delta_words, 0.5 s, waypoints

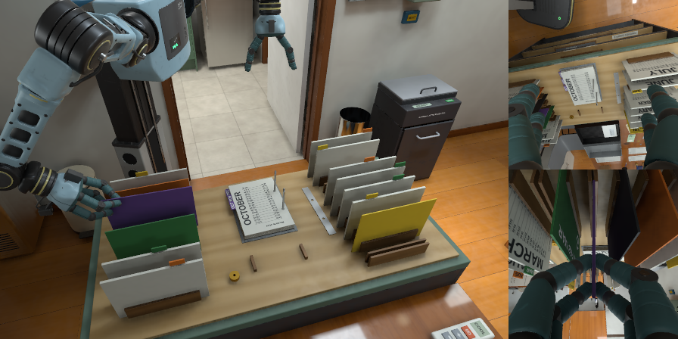R -346 566 541, 69 69 19, -25 -2 97, 0, tips 19 -5 130, 19 7 131, -19 6 131, -19 -6 130. L 40 395 935, 1 97 -23, 100 0 6, 112, tips 19 66 131, 19 -66 131, -19 -66 131, -19 66 131. Base. Camera 768, -1 65 76, 100 2 0

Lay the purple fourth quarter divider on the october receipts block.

R right 97 up 46 tipaway 19 cw 6 tipright 11t500530478i500457460m500459462r500540463 L right 0 B500500500
